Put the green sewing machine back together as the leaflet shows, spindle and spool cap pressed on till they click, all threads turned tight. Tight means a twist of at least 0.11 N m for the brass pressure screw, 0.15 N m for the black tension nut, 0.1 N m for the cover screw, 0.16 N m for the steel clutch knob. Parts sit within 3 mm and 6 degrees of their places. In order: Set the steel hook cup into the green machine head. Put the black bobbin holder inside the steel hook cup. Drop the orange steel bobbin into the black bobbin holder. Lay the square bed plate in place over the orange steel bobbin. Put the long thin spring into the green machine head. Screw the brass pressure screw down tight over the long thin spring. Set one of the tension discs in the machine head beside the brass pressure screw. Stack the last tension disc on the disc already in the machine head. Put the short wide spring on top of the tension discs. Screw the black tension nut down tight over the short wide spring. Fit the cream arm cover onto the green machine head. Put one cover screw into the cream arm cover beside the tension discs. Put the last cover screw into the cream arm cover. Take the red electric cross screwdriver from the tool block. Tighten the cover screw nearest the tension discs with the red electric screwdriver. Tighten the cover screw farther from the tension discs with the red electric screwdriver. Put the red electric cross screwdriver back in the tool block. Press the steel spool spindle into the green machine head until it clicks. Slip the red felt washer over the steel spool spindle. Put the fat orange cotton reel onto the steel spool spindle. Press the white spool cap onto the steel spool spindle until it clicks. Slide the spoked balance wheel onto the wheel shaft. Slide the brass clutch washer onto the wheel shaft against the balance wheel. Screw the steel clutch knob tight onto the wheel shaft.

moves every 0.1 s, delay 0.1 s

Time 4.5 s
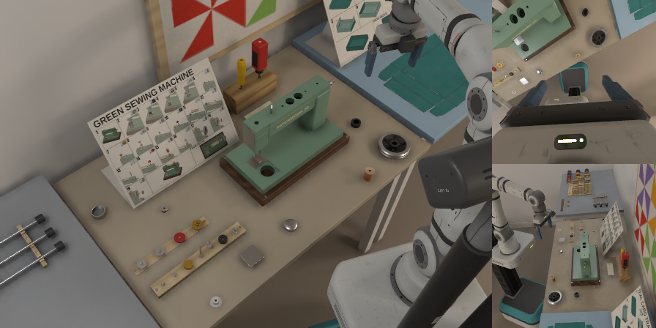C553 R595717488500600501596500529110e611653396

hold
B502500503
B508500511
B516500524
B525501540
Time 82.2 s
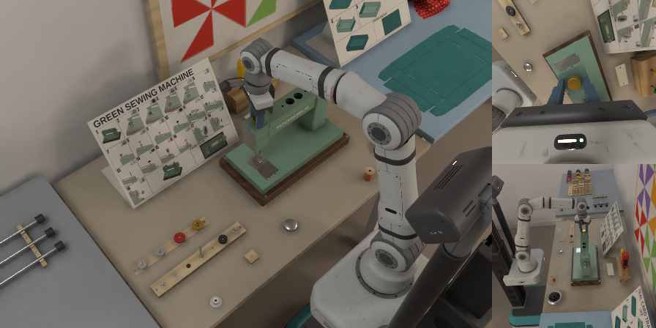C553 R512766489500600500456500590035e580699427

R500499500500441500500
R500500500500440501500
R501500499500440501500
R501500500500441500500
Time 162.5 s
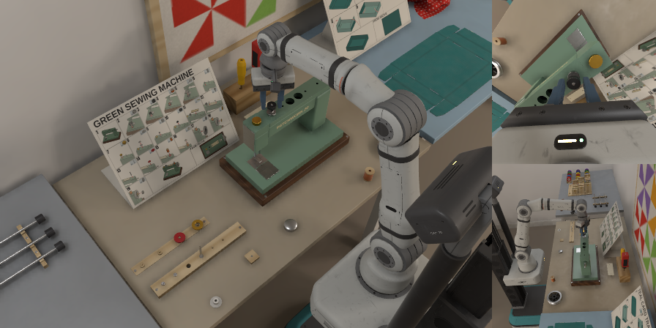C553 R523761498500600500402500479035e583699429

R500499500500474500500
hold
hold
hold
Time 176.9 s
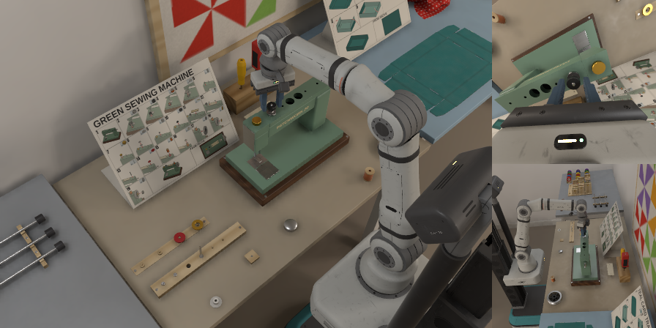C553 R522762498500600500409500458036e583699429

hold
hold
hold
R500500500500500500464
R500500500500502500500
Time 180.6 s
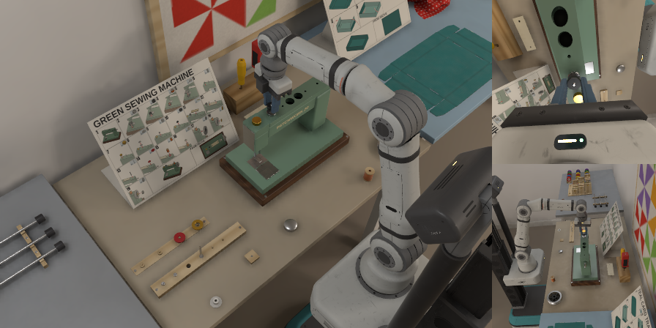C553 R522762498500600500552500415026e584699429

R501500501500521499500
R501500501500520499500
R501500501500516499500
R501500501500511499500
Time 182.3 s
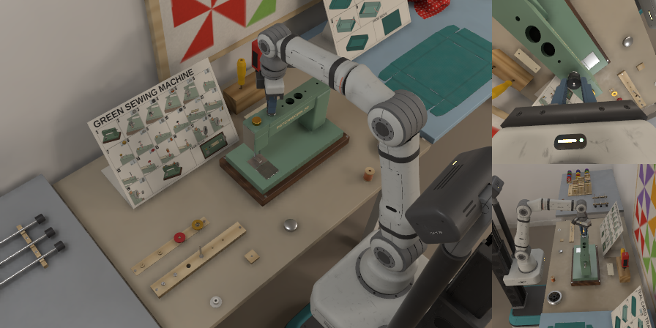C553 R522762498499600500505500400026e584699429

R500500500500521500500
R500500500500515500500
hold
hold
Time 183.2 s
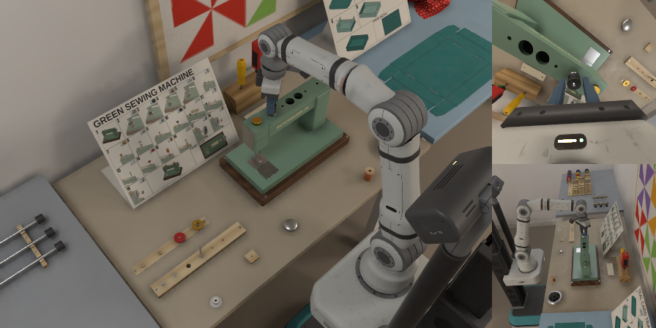C553 R523762498499600500482500402036e584699429

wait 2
R500493500
R500487500
R500485500
R500488500
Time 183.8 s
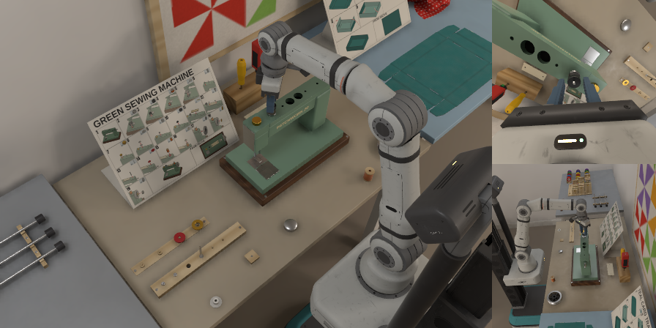C553 R522760498499600500481500402036e584699429

hold
R500498500
hold
hold
R500498500
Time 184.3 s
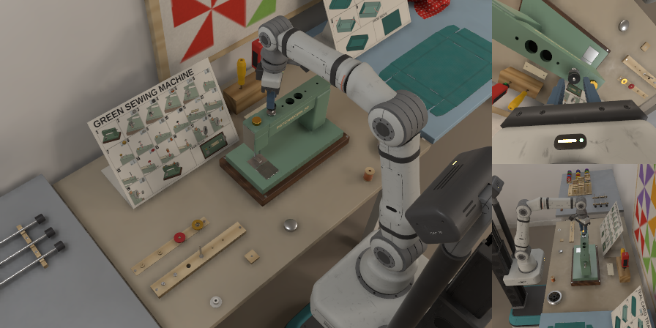C553 R522757498499600500481500402036e584699429

R500495500e499495501
R500489500e499489501
R500483500e500482500
R500478499e500479500
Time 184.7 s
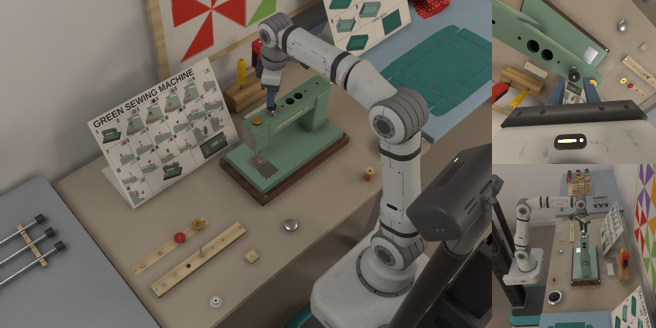C553 R522754498499600500481500402036e584697429

R500474499e500478500
R500473500e499479501
R500475500e499479501
R500479500e499479501
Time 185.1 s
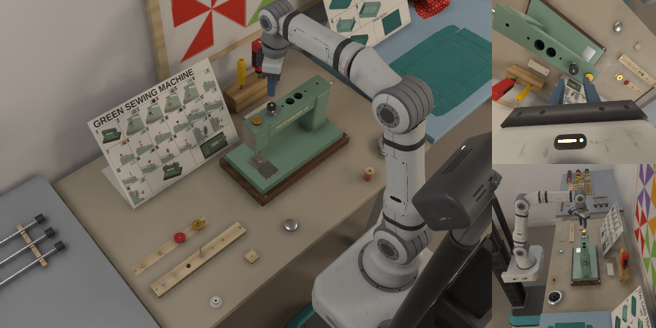C553 R522743498499600500481500402036e584688429

R500480500e500479500
R500480500e500479500
R500479500e500479500
R501479500e500479500
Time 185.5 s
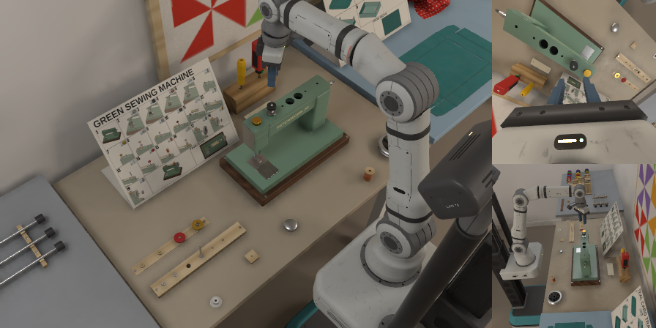C553 R522735498499600500481500402036e584680429

R501479500e500479500
R500479500e500479501
R500480500e499479501
R500479500e499479501
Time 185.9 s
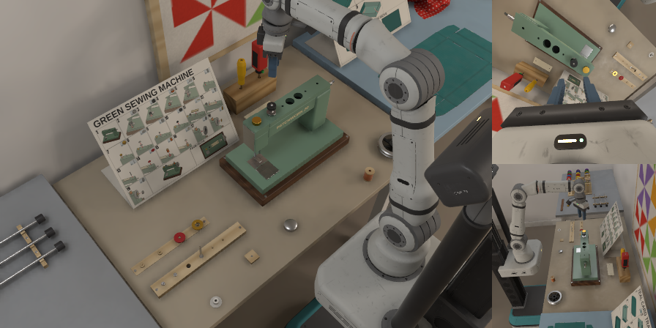C553 R522726498499600500481500402036e584671429

R500479500e500479500
R500479500e500479500
R500479499e500479500
R500479500e500479500
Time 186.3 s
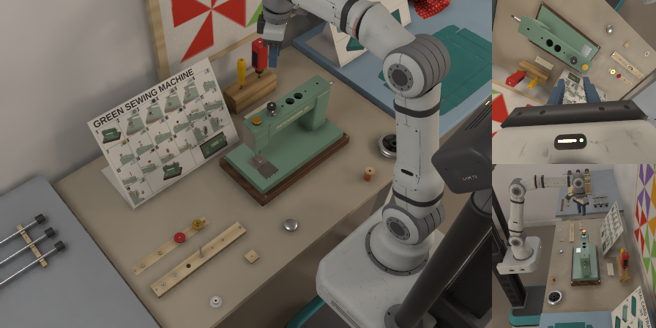C553 R522718498499600500481500402036e584663429

R500479500e499479501
R500480500e499479501
R500482500e500479500
R500486500e500480500
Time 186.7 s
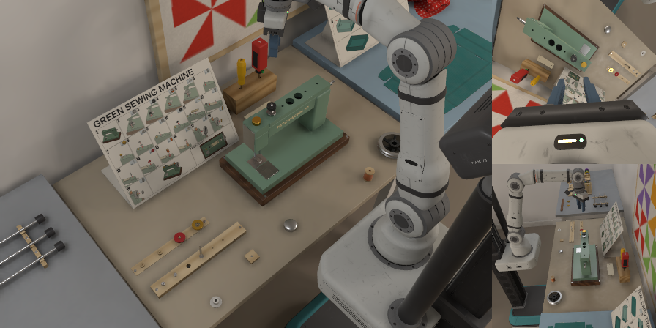C553 R522710498499600500481500402036e584654429

R500492500e500487500
hold
hold
hold
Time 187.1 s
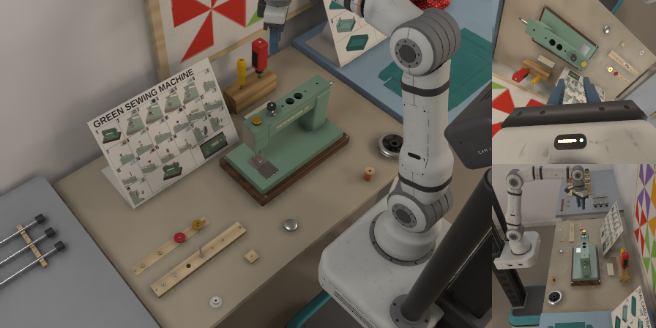C553 R522707498499600500481500402036e584649429

hold
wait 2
B505500498
B514500496
R499500501 B524500492
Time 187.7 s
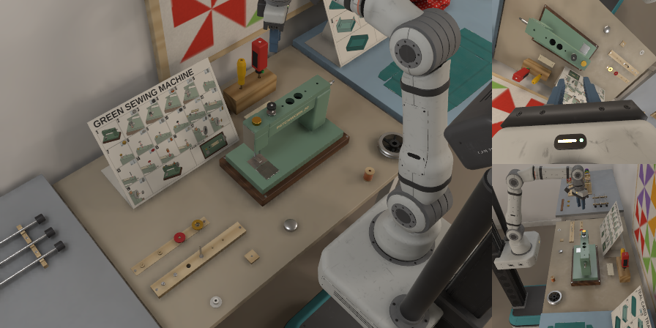C553 R522706499499600500481500402036e583649429

B533500487
B540499482
B544499479
B545499479
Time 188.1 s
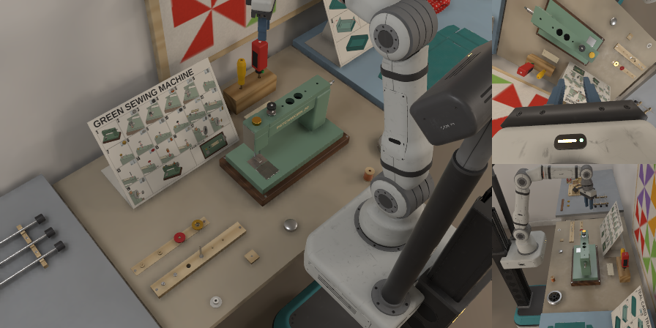C553 R515707512499600500479500402036e576649439

R501500500 B544498479
B540498481
R500500500 B533497485
B525497491
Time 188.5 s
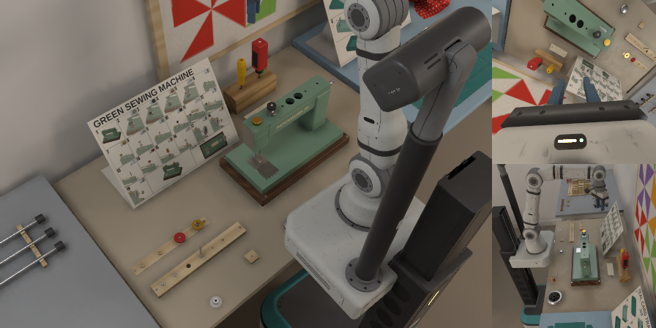C553 R509707529499600500474500403036e566649453

B515496498
hold
hold
hold
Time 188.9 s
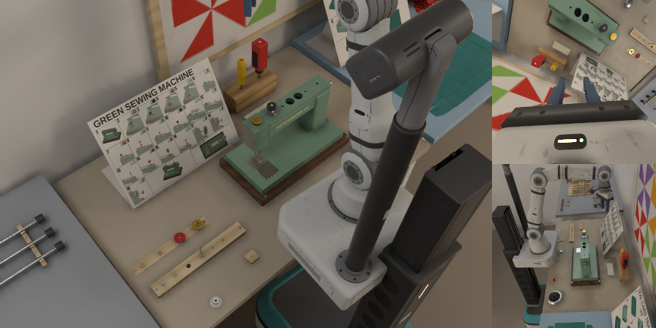C553 R507707534499600500473500404036e562649459

hold
R502504504499491501540 B500500500
R505509508498480502540
R507518516497465503540
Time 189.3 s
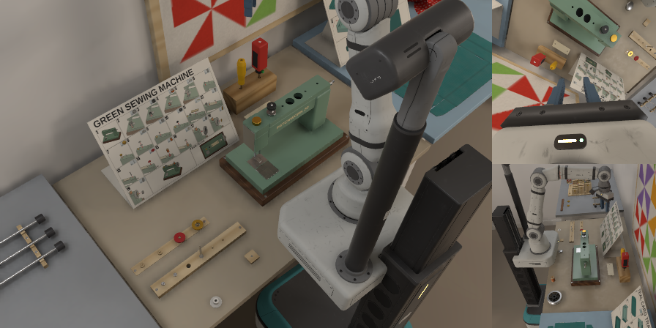C553 R507708535498600499481499402039e562649459

R509525522497454505540
R510528524497447507539
R511529524498445508500
R510530524499445509500
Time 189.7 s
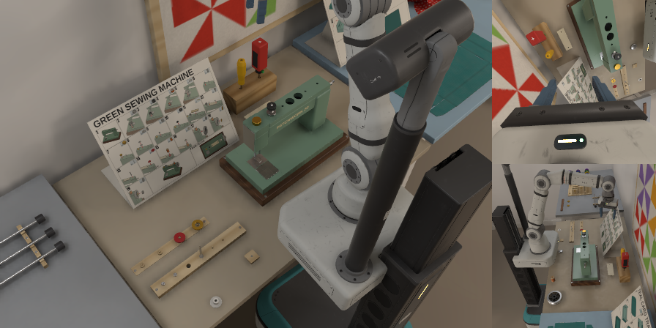C553 R511718543494600493544496410075e561651466

R510531523500446510500
R511532523501446511500
R511533523502446512500
R511535523502446513500
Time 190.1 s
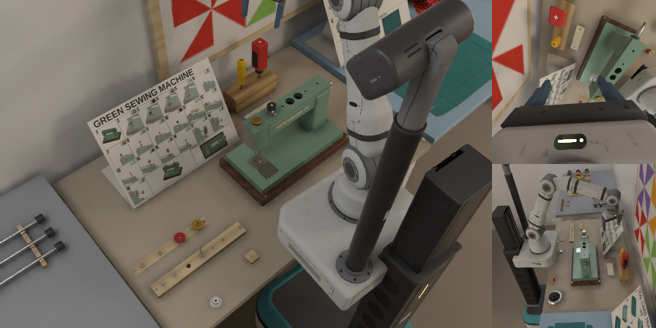C553 R515731553488598486594506465092e560655477

R511536524503447514500
R512538523505447516500
R512540523506447517500
R512542523507448517500
